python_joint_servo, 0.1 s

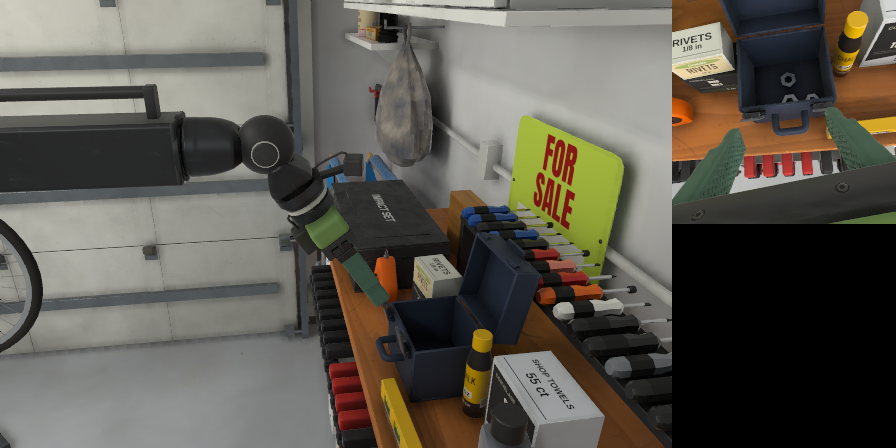R joints 92 218 6 -58 169, 41 -875 182, 6 -54 -84, -99 -13 1, 80. Torso joints 877. Camera -609 -743 565, 91 -12 -40, -13 -99 -1
arm.servo_j([1.605, 0.218, 0.098, -1.007, 2.947])
arm.gripper.move(0.080)
torso.move(0.877)

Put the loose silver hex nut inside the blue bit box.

arm.servo_j([1.606, 0.169, 0.100, -0.973, 2.959])
